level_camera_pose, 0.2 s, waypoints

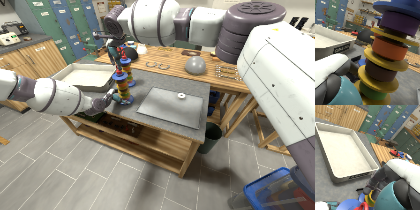R -235 315 658, 1 100 1, -53 0 85, 54, tips 21 21 153, 34 95 155, 9 96 155. L -237 565 649, 66 62 42, 44 13 -89, 98, tips 28 1 154, 30 -118 155, 9 -118 155. Base. Head -2 45. Camera 601, 0 70 71, 100 0 0
R441579415501600501447500585054t500500500i500500500m500500500 L441641412566562542544513411098t500500500i500500500m500500500 B500500500 E500500

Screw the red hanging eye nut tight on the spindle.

R442571414501600500445501584056t500499500i500501500m500501500 L441640412565564542545512411112t491509499i500495499m497494500
